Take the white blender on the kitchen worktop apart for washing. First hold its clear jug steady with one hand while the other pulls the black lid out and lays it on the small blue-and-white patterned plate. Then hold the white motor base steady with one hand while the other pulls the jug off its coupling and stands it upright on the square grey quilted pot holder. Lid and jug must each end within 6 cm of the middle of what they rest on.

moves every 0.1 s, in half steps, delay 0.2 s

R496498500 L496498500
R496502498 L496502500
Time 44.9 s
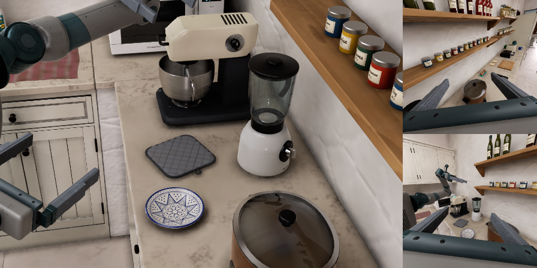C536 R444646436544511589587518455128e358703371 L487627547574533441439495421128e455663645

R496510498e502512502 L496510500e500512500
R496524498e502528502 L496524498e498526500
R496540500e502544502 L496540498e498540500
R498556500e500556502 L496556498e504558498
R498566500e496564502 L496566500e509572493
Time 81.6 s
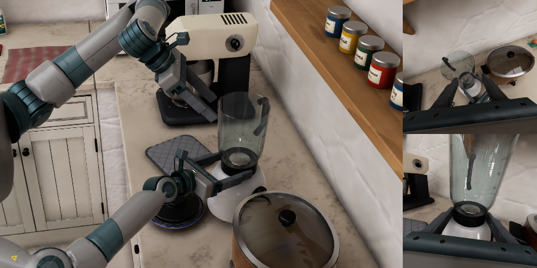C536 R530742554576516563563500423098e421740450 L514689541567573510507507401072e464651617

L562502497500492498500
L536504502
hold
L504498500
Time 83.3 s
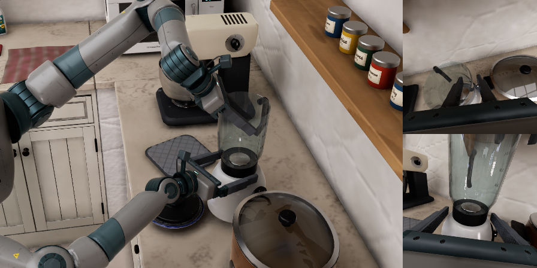C536 R532745555576517562563500423128e421740452 L537702541567573516515507401042e470654612

L506508501
hold
hold
hold
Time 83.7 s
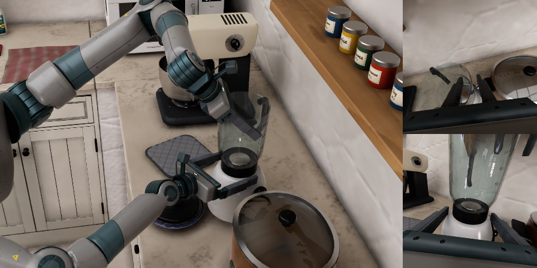C536 R532746555576515563564500423128e420741453 L539705541567573516515507401042e470656612

L498498500
hold
hold
L500498500
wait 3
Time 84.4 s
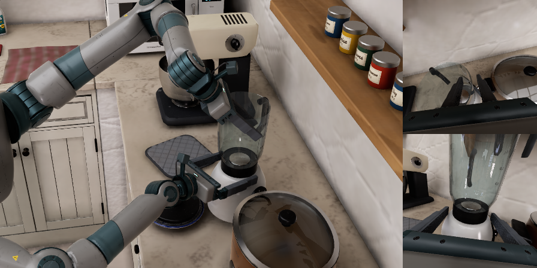C536 R532746555576515563563499423128e420742453 L539705541567573515515507401042e470656612

hold
R496512500498500504490 L498498500500500500460
R496512500498500504490 L498498500500500500460
R496512500498500504490 L498498500500500500473
hold
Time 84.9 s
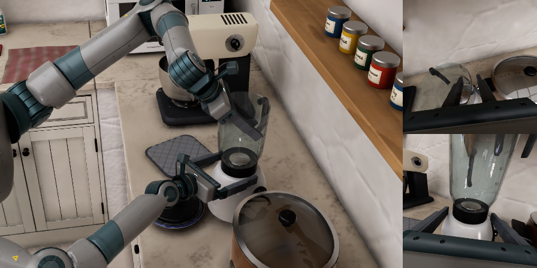C536 R532746555576515563563499423128e420742453 L540705541567573515515507401012e470656612

hold
hold
L498496500
L498492500
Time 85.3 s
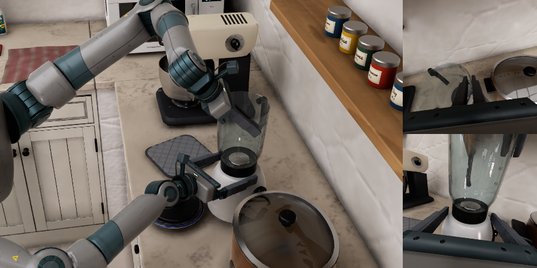C536 R532746555576515563563499423128e420742453 L540705541567573515515506401012e470656613

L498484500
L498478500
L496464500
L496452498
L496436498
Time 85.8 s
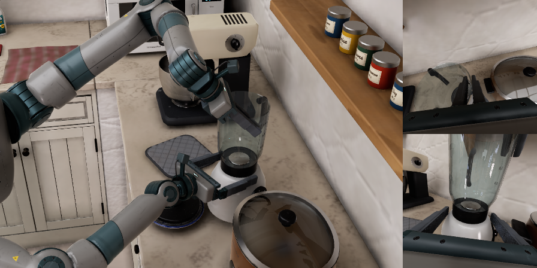C536 R532746555576515563563499423127e420742453 L540704542567573514515506401012e470656613

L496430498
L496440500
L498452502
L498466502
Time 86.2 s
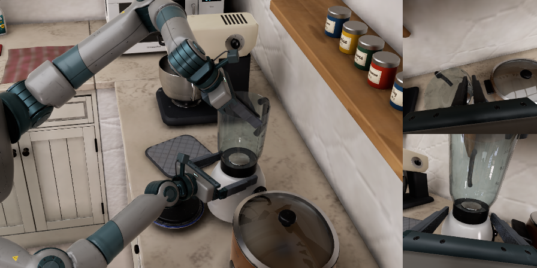C536 R532746555576515563564499423127e420742453 L539695541567573515515507401014e468651611

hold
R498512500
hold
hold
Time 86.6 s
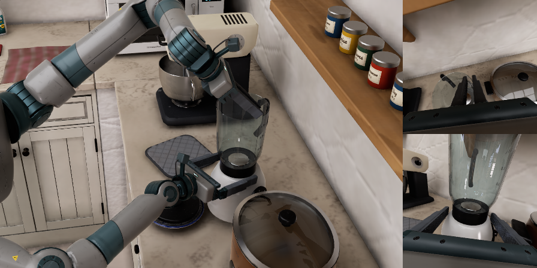C536 R532746555576515563563499423127e420742453 L539690542567573516515507401015e467649611

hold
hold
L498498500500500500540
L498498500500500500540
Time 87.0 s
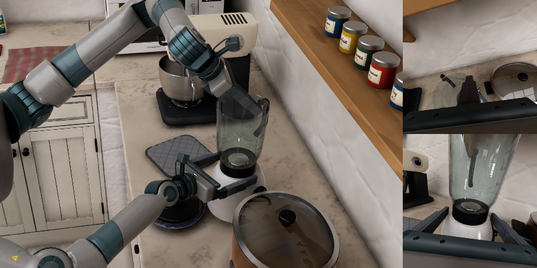C536 R532745555576515563563499423127e420742453 L539690542567573516515507401000e467649611

L498498500500500500536
hold
L498504500
L496512500e508514503
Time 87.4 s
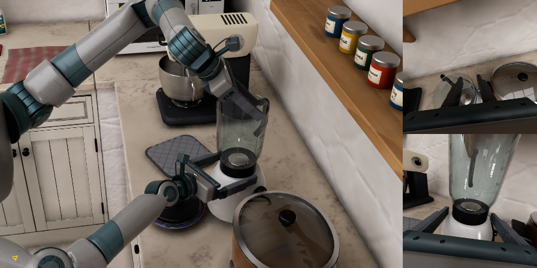C536 R532745555577515563563499423127e420742453 L539690542567573516515507401042e467649611

L496526502
L496540502
L498548502
L498550500
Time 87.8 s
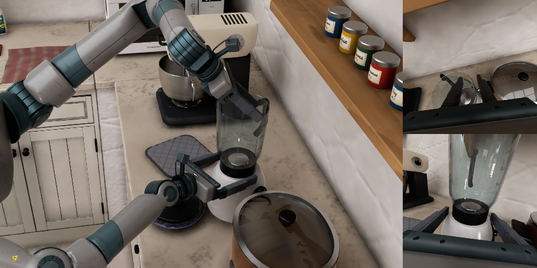C536 R532745555577515563563499423127e420742453 L539692542567573516515507401042e468651612

L498548500
L498544500
L498538500
L498530498
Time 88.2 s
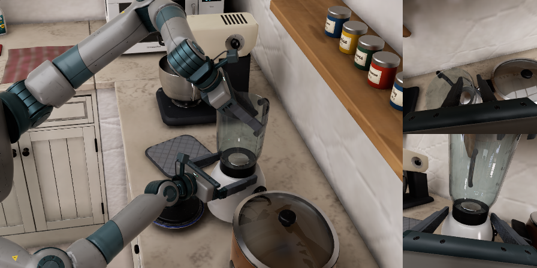C536 R531745555576515563563499423127e420742453 L539701542567573516515507401042e469654612

L498520500
L498512500
hold
hold
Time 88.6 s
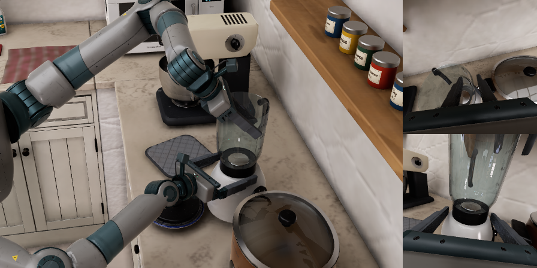C536 R531745555576515563563499423127e420742453 L539704542567573516515507401042e470655613

hold
hold
L498498498500500500460
L498498500500500500460
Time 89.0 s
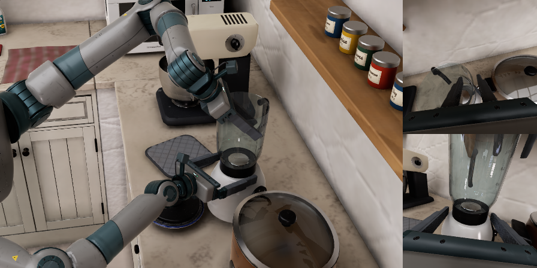C536 R531745555577515563563499423127e420742453 L539705542567573516515507401042e470656613

L498498500500500500472
hold
hold
hold
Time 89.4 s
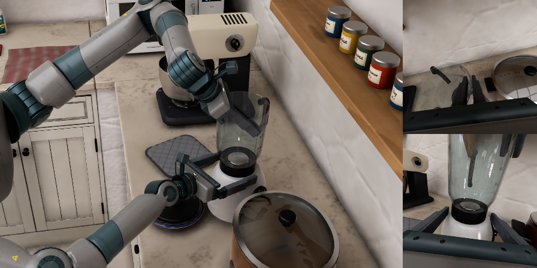C536 R531745555576515563563499423127e420742453 L539705542567573515515507401013e470656613

hold
hold
L498494500
L498488500
L498482500
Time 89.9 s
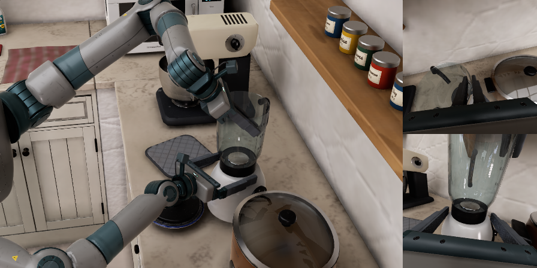C536 R531745555577515562563499423127e420742453 L539705542567573515515506401013e470656613

L498472500
L498458498
L496446498e497484490
L496432498
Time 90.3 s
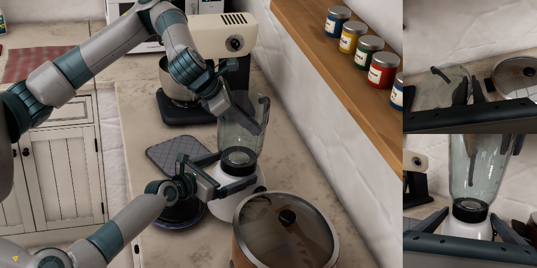C536 R531745555577515563563499423127e420742453 L539703542566573514515506401013e469655613

L496428498
L496436498
L496450500
L496468500
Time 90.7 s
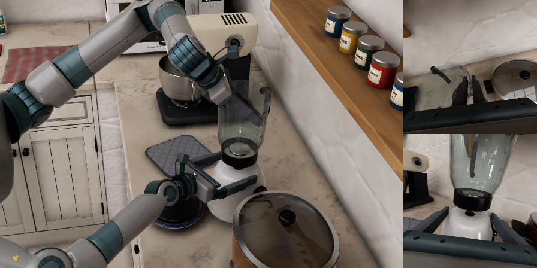C536 R531745555577515563563499423127e420742453 L539692542566573515515506401013e468652612

hold
hold
L498492500506500499500
hold
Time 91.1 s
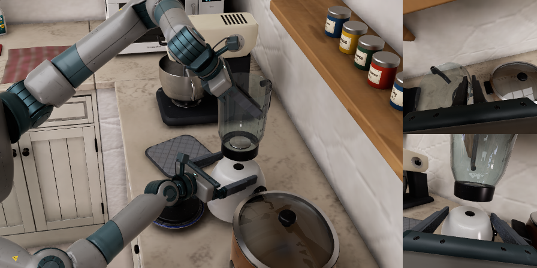C536 R531745555577515563563499423127e420742453 L539690542567573514515506401013e467650612

hold
L491494509504496500500
L484494520504492500500
L473494544504482500500
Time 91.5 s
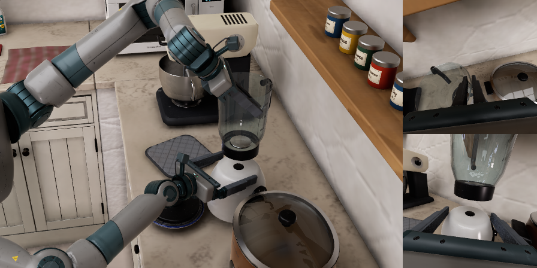C536 R531745555577515563563499423127e420742453 L539690542567573515515507401013e467650612

L462492567504470500500
L450492591504460500500
L440492606504454500500e465480530
L433496615504450500500e450464534
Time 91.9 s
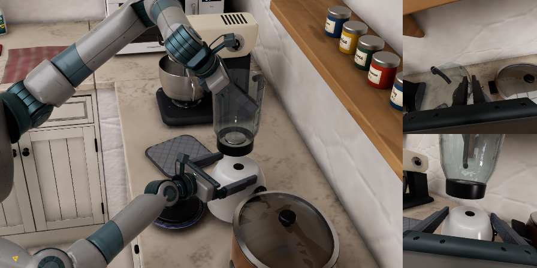C536 R531745555577515562563499423127e420742453 L535690550564573524528507404013e465650614

L428502621504448500500e436448534
L427518626504446502500e430446535
L425534628504448502500e426448535
L426556624504452502500e427454533
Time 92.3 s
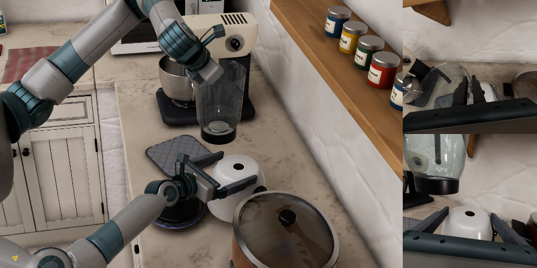C536 R531745555576515563564499423127e420742453 L524691570555573541554506416013e457645621

L430572619504456502500e438468534
L433586609504462502500e445474531
L438596602502468504500e462500535
L439604596502472504500e475524545
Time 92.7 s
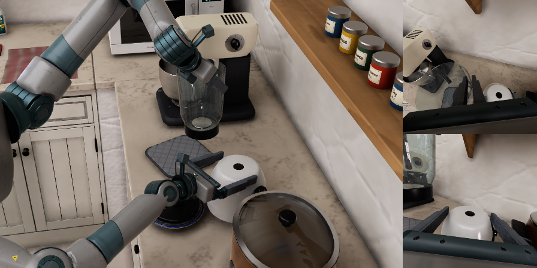C536 R531745555576515563564499423127e420742452 L515703588545572552571506430013e447640627

R498514500498500504500 L443608592502472504500e490550554
L448608583502476504500e500562550
L456608568502480504500e504544532
L466604548504486503500e511522511
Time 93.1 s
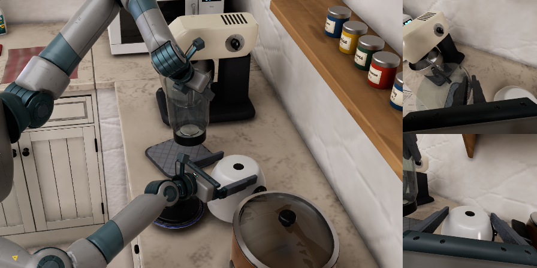C536 R531745555576515563564499423127e420742452 L508717601539572557579506439013e444646635

L477596527504490503500e522514497
L485580512e529516492
L493562505e528520497
L496542502e522518499
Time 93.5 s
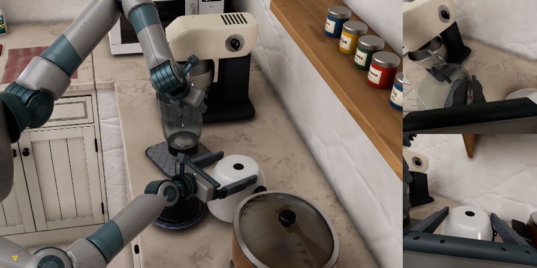C536 R531745555576515563563499423127e420742452 L504733607535572560583506444013e446651636

L496528500e516514500
L496516498e512508499
Le506502497
Le504500500
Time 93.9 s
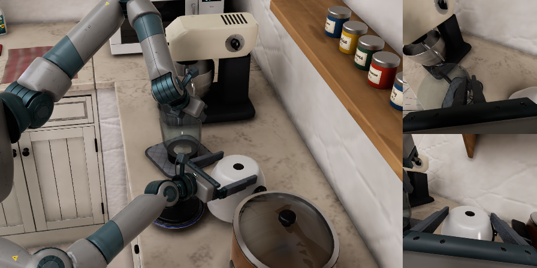C536 R531745555576515563564499423127e420742452 L504739607534572560583507445013e448653636

Le502500500
R500514500 L494504503500500504500e504500500
Le502498500
hold
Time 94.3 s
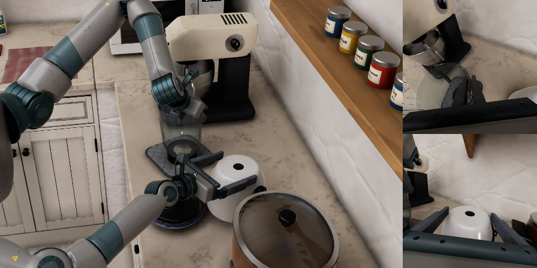C536 R531745555576515563564499423127e420742453 L504739607534572560583506445013e449654636

hold
R500514500498500504510 L494508503500500502533
hold
hold
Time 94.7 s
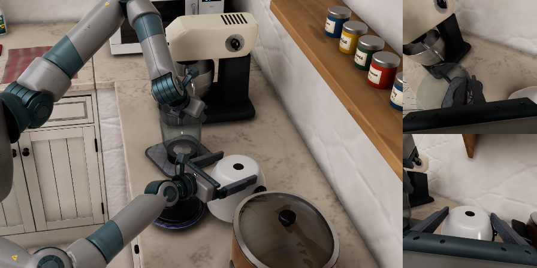C536 R531746555576515563564499423128e420742453 L504739607534573560583506445021e448653636

hold
R498510500 L498498498
R496502498 L497492494
R493494495 L492484487
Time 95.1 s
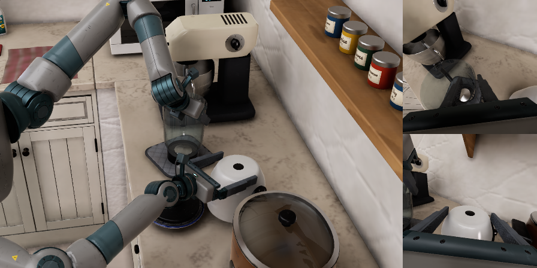C536 R531746555576515563564499423128e420742453 L504740607534573560583507445046e448654636

R480478484 L485466474e502474482
R464464470 L475450459e501460472
R437450449e491496423 L465430446e497446462
R419450431 L460418434500500500500
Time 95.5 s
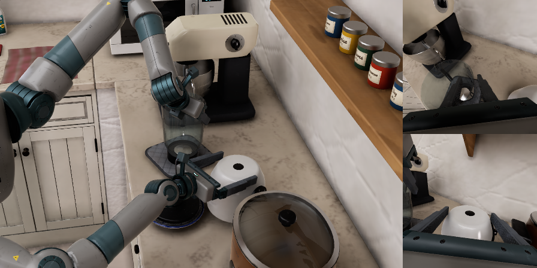C536 R530744554576517563564500423128e420741450 L503737605534573560583507445046e448651634

R408448424 L457410431
R408448424 L459408430
R415448432 L460412436
R427452442e478490422 L465420446
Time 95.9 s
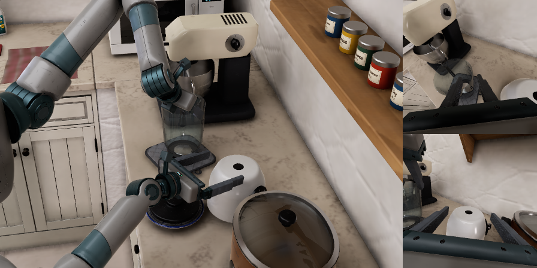C536 R516736542576517562563500423128e416743435 L496722593534573560583507445046e447640627

R444460456e485486441 L471438457
R460472471e491484459 L478456470
R476482483e495490476 L488474483
Re499494488 L493486493
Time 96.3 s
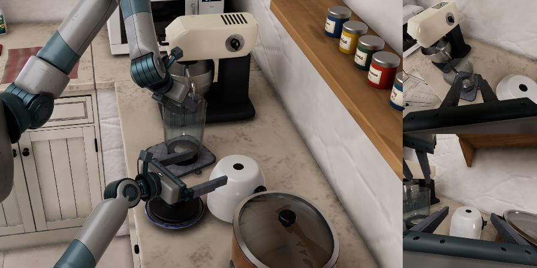C536 R508730536576517562563500423128e413742425 L492714587534573560583507445046e444632621

hold
L496496498
hold
hold
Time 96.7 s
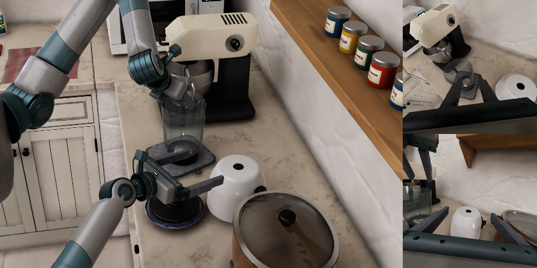C536 R507729535576517563564500423128e413742423 L492712586534573560583507445046e443631621

hold
hold
L496498498
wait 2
R491496491 L496498498500500500540
R481492480 L496498498500500500540
R465484460 L496498500500500500540
R450476440 L498498498500500500540
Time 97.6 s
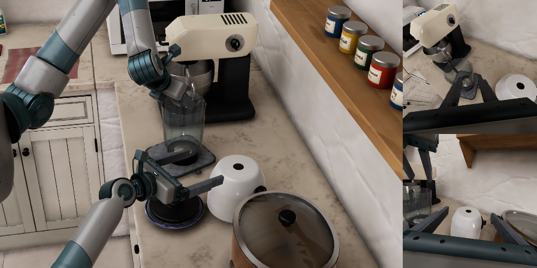C536 R507729534576517563564500423128e412742422 L492712586534573560583507445063e443631620

R434468417 L501502490500504500540
R422462401e451478395 L506506479500508498500
R414460389 L513516458498520498500
R413456384 L523528437498530496500
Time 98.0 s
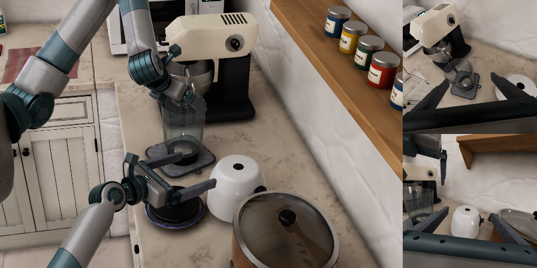C536 R499726525576517562563500423128e407742411 L492712586534573559583507444127e444631620

R415454381e425458378 L532544416496540497500
R417452381 L538558399496546497500
R421452379 L543572390496550497500
R423452378e403438385 L545586386496550497500
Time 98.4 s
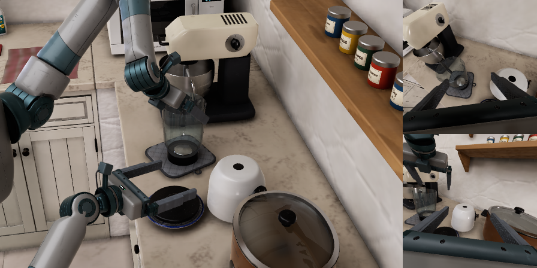C536 R485719506576517562563500423128e396736393 L497718574545573551571505430127e449631614

R425448376 L545602392494546497500
R427450378 L542614400494542497500e597566436
R434450387 L540624415494534497500e602590445
R444456400 L538628429496528498500e596596446
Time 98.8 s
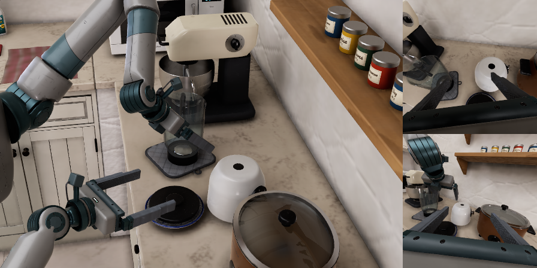C536 R475713489576517562563500423128e381727376 L503730560556573539554503416127e462636603

R457466425 L534624450496522498500
R469474445 L532616466498516498500
R480484468 L528602481
L523592493498506498500
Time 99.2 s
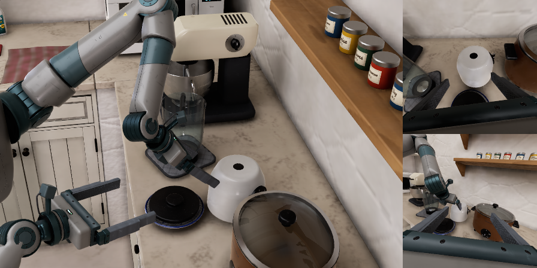C536 R467707475576517563563500423128e367719366 L509749549562573529542501409127e475649595

L520582502
L519576508
L517562508
L513548507
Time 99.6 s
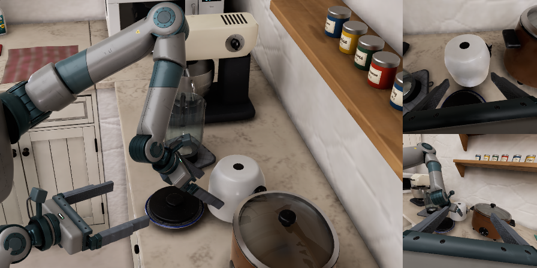C536 R465705472576517563564500423128e364717365 L513764547563573527539500408127e481658591

L506530503
R496498500
hold
hold
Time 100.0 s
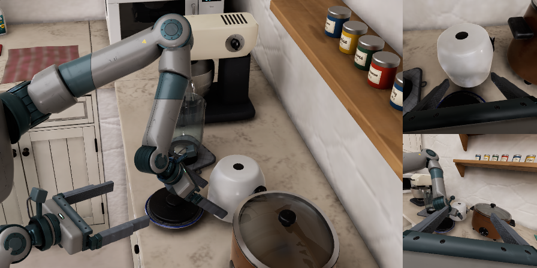C536 R465705472576517563564500423128e364717365 L515772548563573526538500408127e483663590

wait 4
R496500502
hold
hold
hold
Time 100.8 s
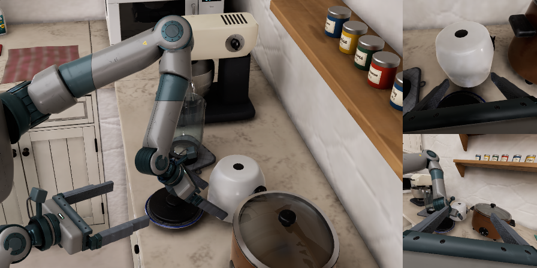C536 R465705472576517563564500423128e365717365 L515772548563573526538500408127e483663591

hold
L502498504
L509498507
L516498512
R498498500 L518498518
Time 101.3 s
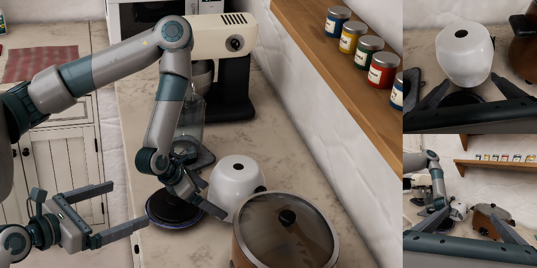C536 R465705472576517563564500423128e365717365 L516772549563573526538500408127e483663591

L521498526500498500500
L520500532500496500500e492500521
L525500539500494500500
L528500547502492498500
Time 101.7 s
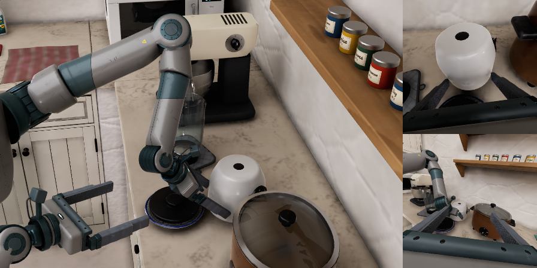C536 R465705472576517563564500423128e364717365 L518772550563573526538500407128e482664594

R500500504 L528500549502490498500
L529502553502488498500
L527500553500488498500
L526500551502488498500
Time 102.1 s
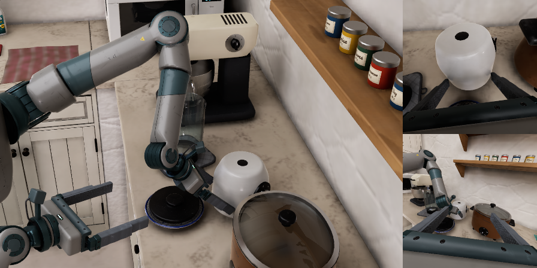C536 R465705471576517563564500423128e365717365 L521772555562574527539500408128e480664599

L524500551502488498500
L527502553502488498500
L527500553502486498500
L527502555
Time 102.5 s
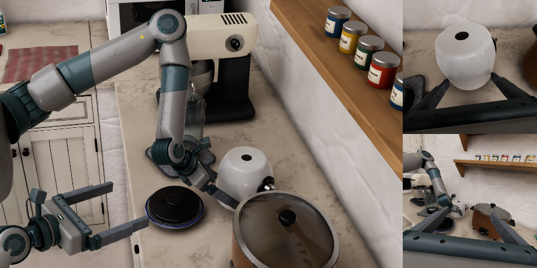C536 R465705471576517563564500423128e364717365 L525772561561574529542500409128e479664604

L527502555502486498500
L525500553
R498498504 L525500553502486498500
L524498551
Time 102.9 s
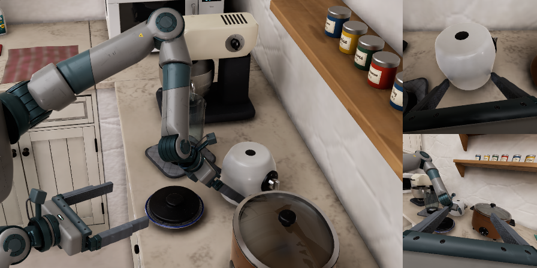C536 R465705471576517563564500423128e364717365 L528772567560574531545500411128e477666609

L525500553502486498500e495506513
L527500555502486498500e495504511
L525500553502486498500e495504513
L525500553e494506515
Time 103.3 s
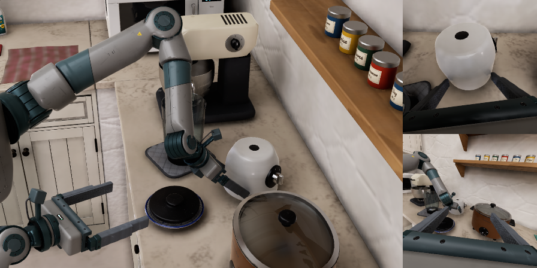C536 R465705472576517563564500423128e364717365 L532772572559574533548500412128e475667613

L525502553502488498500
L525502555502488498500
L524500551500486498500
L524498549500488498500
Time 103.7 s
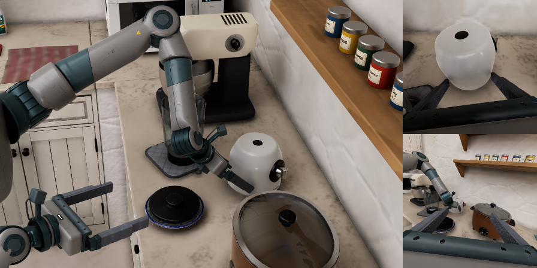C536 R465706472576517563564500423128e365717365 L535772578558574535551500414128e474667616

L525500553502488498500
L524500551502488498500
L525498553502488498500
L525500553502488498500
